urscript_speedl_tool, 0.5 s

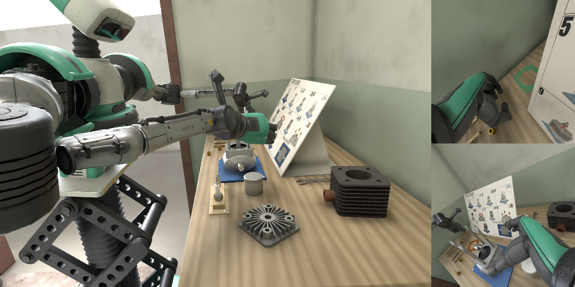R 69 178 654, -12 47 87, 99 0 14, 96, tips 15 -12 123, 21 106 124, 4 106 125, -13 107 122, -28 104 102. L 152 303 1149, 10 99 2, -25 4 -97, 12, tips 18 -28 106, 17 -66 108, 6 -44 74, -10 -40 66, -21 -39 59. Base. Camera 347, -3 30 95, 100 9 0

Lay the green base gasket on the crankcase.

speedl(in_tool([0.000, 0.000, 0.000, 0.00, 0.00, 0.00]), a=5) # right
rq_move(0) # right
set_thumb([0.000, 0.000, 0.000]) # right
set_index([0.000, 0.000, 0.000]) # right
set_middle([0.000, 0.000, 0.000]) # right
set_ring([0.000, 0.000, 0.000]) # right
set_little([0.000, 0.000, 0.000]) # right
speedl(in_tool([0.030, -0.027, 0.005, -0.06, 0.02, 0.70]), a=5) # left
rq_move(224) # left
set_thumb([0.000, 0.000, 0.000]) # left
set_index([0.000, 0.000, 0.000]) # left
set_middle([0.000, 0.000, 0.000]) # left
set_ring([0.000, 0.000, 0.000]) # left
set_little([0.000, 0.000, 0.000]) # left
set_base([0.000, 0.000, 0.000])
